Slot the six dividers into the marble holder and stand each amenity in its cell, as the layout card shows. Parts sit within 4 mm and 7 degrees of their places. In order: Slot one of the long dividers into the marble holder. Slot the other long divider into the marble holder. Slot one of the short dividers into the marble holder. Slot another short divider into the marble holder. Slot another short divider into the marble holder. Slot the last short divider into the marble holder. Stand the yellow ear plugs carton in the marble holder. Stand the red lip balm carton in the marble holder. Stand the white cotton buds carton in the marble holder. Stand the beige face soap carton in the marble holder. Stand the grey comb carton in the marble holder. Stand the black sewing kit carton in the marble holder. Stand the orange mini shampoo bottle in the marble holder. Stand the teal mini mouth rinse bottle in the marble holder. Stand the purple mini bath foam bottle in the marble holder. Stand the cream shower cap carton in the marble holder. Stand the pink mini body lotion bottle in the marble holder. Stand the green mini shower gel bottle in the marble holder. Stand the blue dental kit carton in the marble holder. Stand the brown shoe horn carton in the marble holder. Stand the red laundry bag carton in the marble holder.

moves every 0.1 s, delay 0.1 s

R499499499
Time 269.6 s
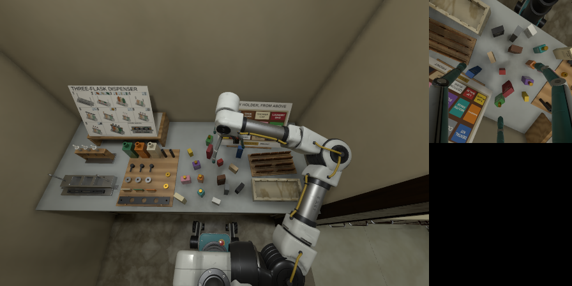C560 R510676350500600500400500503175t500404700i583548700m417548700e591618310

hold
R499500499
Re502498499
hold
Re501492498
Re502492498
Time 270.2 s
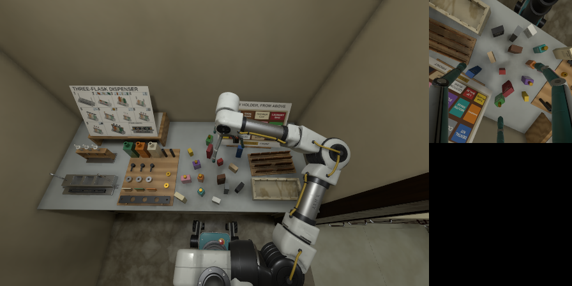C560 R510678351500600500400500503175t500404700i583548700m417548700e591619311

Re502489497
Re502489498
Re502488498
Re502487498
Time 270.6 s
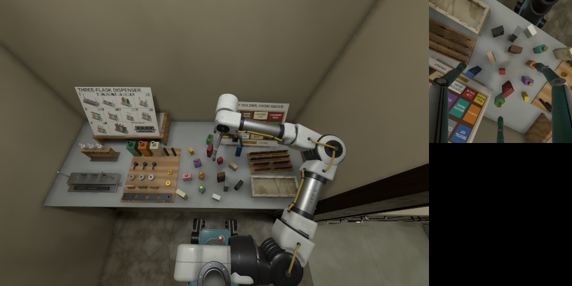C560 R511685357500600500400500503175t500404700i583548700m417548700e592623316

Re502486498
Re502486498
Re502486498
Re502487499
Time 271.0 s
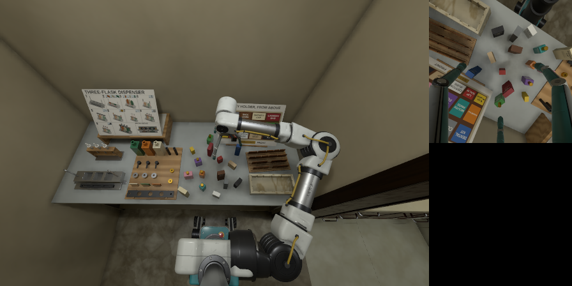C560 R511695363500600500400500503175t500404700i583548700m417548700e592627321

Re502487499
Re502488499
Re501488499
R499499499e502490499
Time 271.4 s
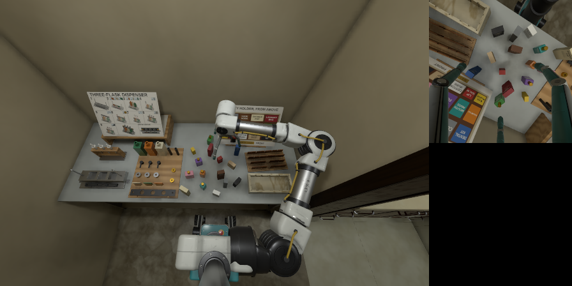C560 R511703367500600500400500503175t500404700i583548700m417548700e592631325

Re501492500
hold
R499498499e501496500
hold
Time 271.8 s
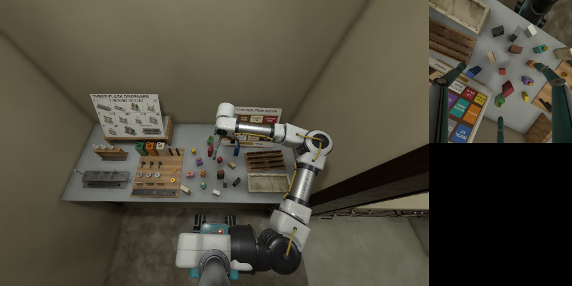C560 R511709368500600500400500503175t500404700i583548700m417548700e592633326

hold
hold
hold
B500501500
B497507500
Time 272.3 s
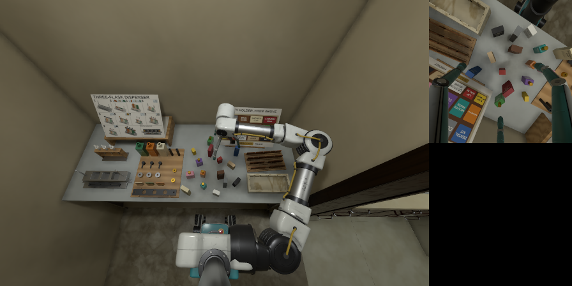C560 R511710369500600500400500503175t500404700i583548700m417548700e592633327

B493520501
B488534502
B483546503
R490498498 B480554504
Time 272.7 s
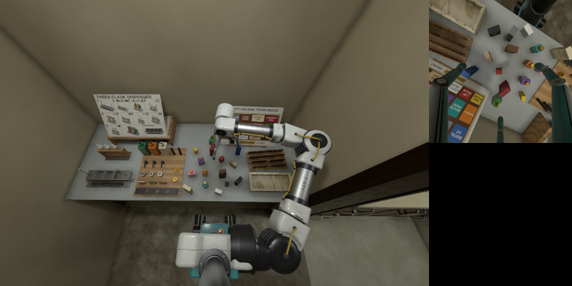C560 R507710369499600500400499503175t500404700i583548700m417548700e585633327

B479556504
B480554503
B482548503
B485539502
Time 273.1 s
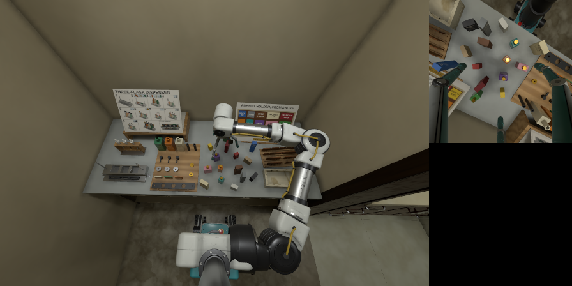C560 R509709369501600500400501503175t500404700i583548700m417548700e590633327

B489527502
B495513501
hold
hold
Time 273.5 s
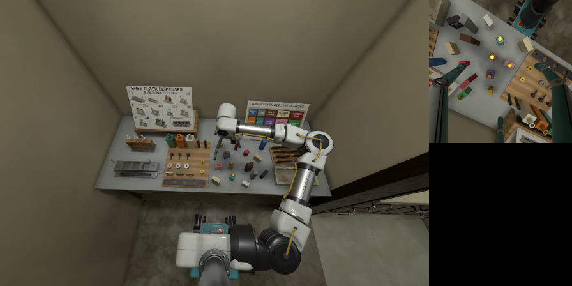C560 R514709369501600500400501503175t500404700i583548700m417548700e598633327

hold
hold
hold
hold
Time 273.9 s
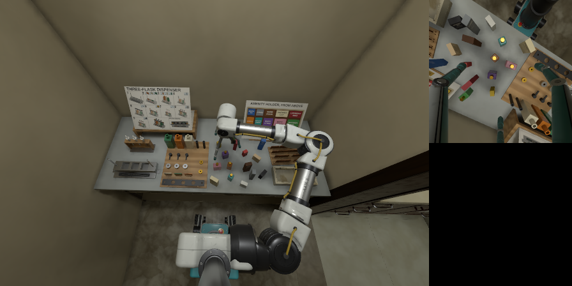C560 R511709369499600500400499503175t500404700i583548700m417548700e592633326

hold
hold
R499499499
hold
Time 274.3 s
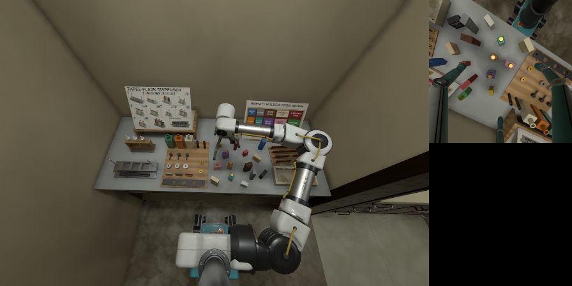C560 R511709369500600500400500503175t500404700i583548700m417548700e592633327

hold
hold
R512501501t500501500i499500500m501500500
R527503503t500507500i494497500m506497500
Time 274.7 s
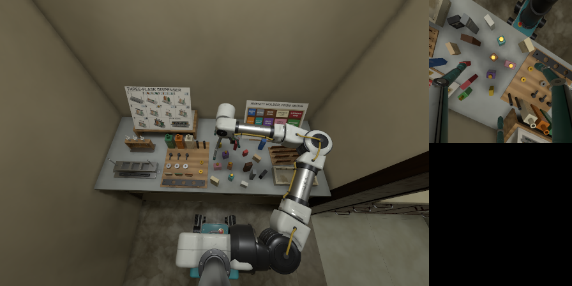C560 R511709369500600500400500503175t500404700i583548700m417548700e592633327

R549507507500503500500t500512500i490494500m510494500
R565510509500508500500t500511500i490494500m509494500e543510474
R576512511500515500500t500511500i491494500m509494500e546510469
R580513512500522500500t500511500i491494500m509495500e545509466
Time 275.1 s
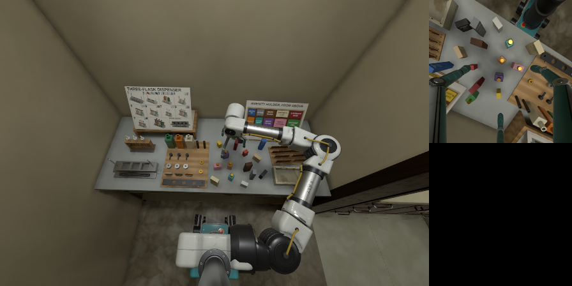C560 R524712371500600500400500506155t500416700i573542700m427542700e602635321

R581513512500528499500t500511500i491495500m509495500
R582512512500532499500t500511500i490495500m510495500
R582512512500534499500t500511500i490495500m510495500
R582513512500536499500t500511500i490494500m510495500e530511468
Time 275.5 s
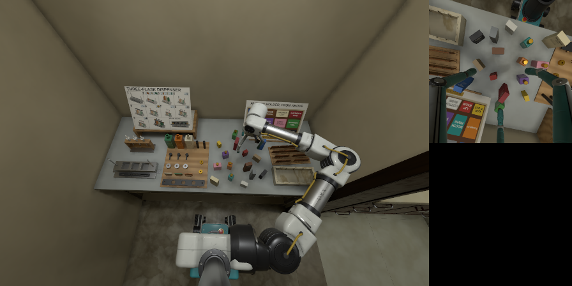C560 R551716375499600500406500534127t500431700i560535700m439535700e616638310

R582513512500538499500t500511500i490494500m510494500e524509473
R582512513500539499500t500511500i490494500m510494500e520508476
R582512513500539499500t500511500i490494500m510494500e517508478
R582514512501538499500t500512500i490494500m510494500e514508482
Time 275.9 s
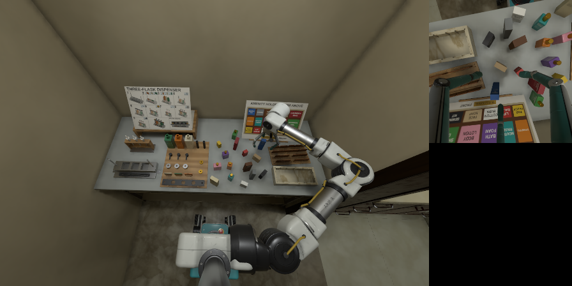C560 R578721380499600499429500570096t500447700i547527700m453528700e624642301

R581517512501536499500t500512500i490494500m510494500
R580521511501534499500t500512500i490494500m510494500
R578528511500532499500t500512500i489494500m510494500
R573535511500529499500t500513500i489494500m511494500
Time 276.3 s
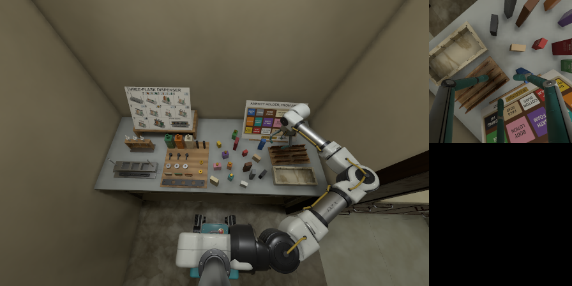C560 R605727385499600500464500593065t500463700i534519700m466520700e628645296

R561546509500522499500t500513500i489494500m511494500
R548554506501514499500t500506500i491494500m510494500e492520513
R530551503501507498500t500504500i495497500m505497500e492519511
R515540501t500503499i497499499m502498499
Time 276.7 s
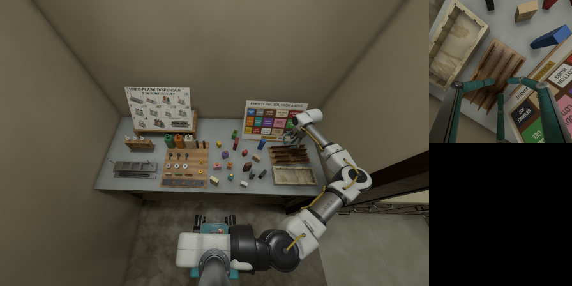C560 R627742388499600499492501600033t500478700i520512700m479512700e626651298

R504524500501501499500t500502500i499500500m502499500
Rm501499500
hold
hold
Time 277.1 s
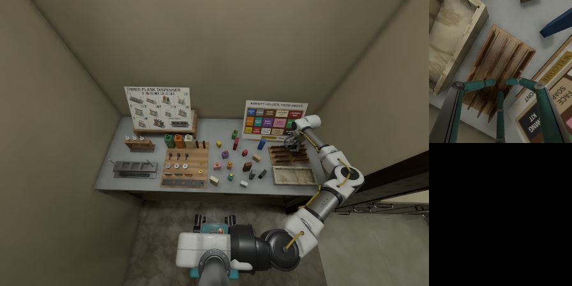C560 R631752389500600499494501600027t500481700i518511700m482510700e625655299

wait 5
R498497498
R497496498
hold
R498497498
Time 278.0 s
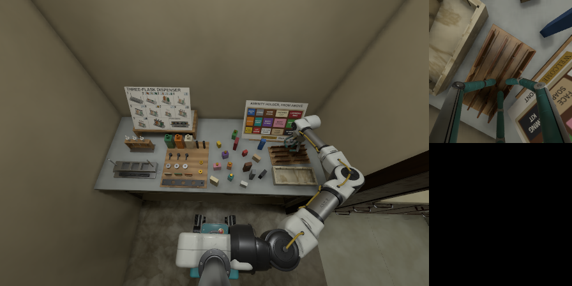C560 R631752389500600500494500600027t500480700i518510700m482510700e625655299

hold
hold
R499511499t500504500i497498500m503498500
R499522500t500506500i495497500m505498500
R499525499t500506500i495497500m505498500
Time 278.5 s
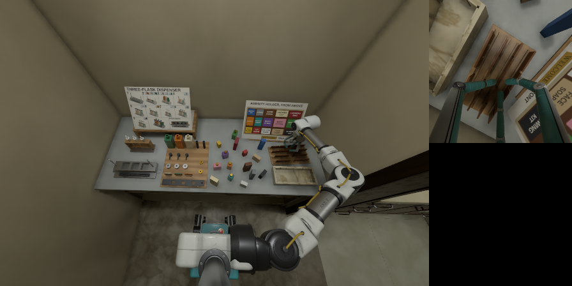C560 R631754389500600500494500600023t500483700i516509700m484509700e625655299

R499518499t500506500i495497500m505497500
R499508498t500506500i495497500m504497500
Rt500506500i495497500m504497500
Rt500501500i495497500m505497500
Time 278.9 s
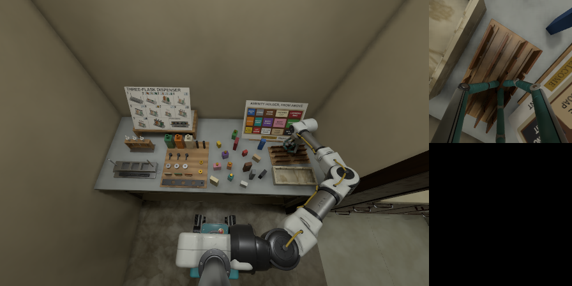C560 R631760389500600500494500600009t500490700i509506700m490506700e624658301

R498499498t500500499i500499499
Rm505496499
Rt500504499i497497499m502498499
Rt500515495i483490494m515491493
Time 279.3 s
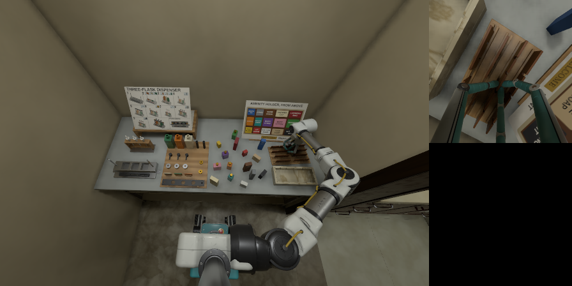C560 R631760389500600500494500600006t500489700i508505699m494504700e624658300

Rt500525489i471483485m527483484
Rt500532485i466478479m535477478
Rt500530486
Ri466478479m534478479
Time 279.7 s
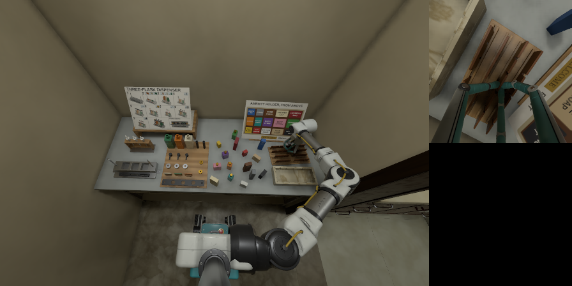C560 R631760388500600500494500600000t500493699i503504699m496504699e624658300

hold
R499494498
R499487498
R499475496
R499461491
R498451478500501499500e518480473
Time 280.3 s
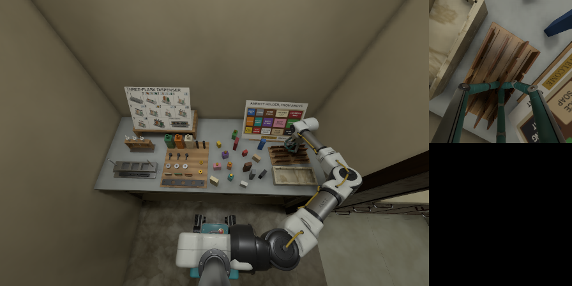C560 R631756388500600500494500600000t500493699i503504699m496504699e625657299

R497447459500502499500e527479456
R496454440500503499500e532483440
R495467426499504499500e532491430
R494483419499504499500
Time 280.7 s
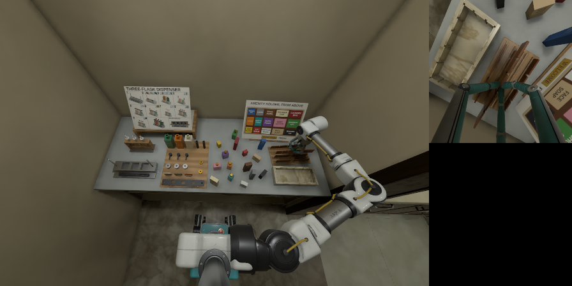C560 R631739374501600501497500600000t500493699i503504699m496504699e633650286

R493496416499504499500
R493508420499504499500
R494519428499503499500
R495525445
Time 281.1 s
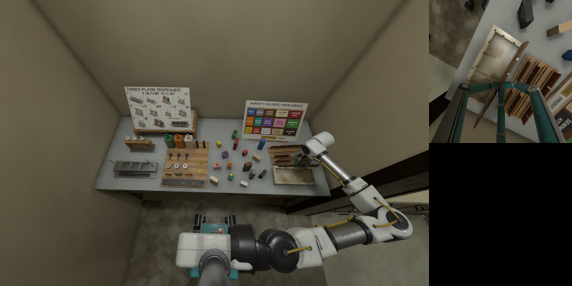C560 R629739348503600500501500600000t500493699i503504699m496504699e642651261

R496526466499501500500
R497520484
hold
hold
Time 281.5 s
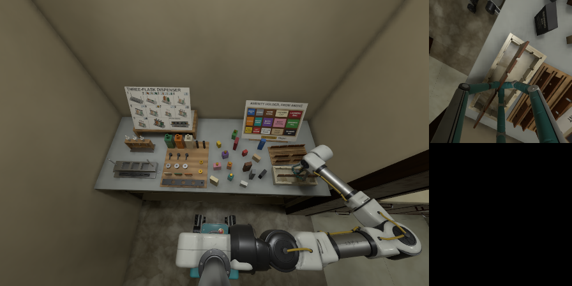C560 R628747337503600500502500600000t500493699i503504699m496504699e643653250

hold
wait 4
R500502500
R500505500501500499500
R500506500
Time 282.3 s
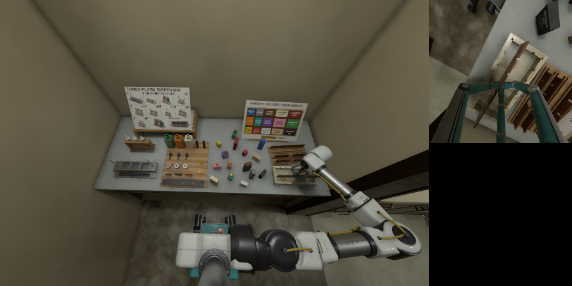C560 R628748337503600499503501600000t500493699i503504699m496504699e643654250

R499504499
R499502498
R499501498
R499501497
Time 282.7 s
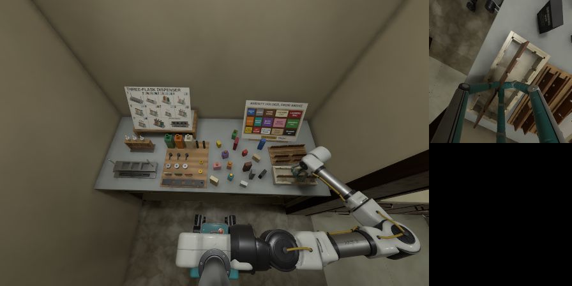C560 R628750337504600500503500600000t500493699i503504699m496504699e643654250

R498501497
R497502498
R497503499
R497503500
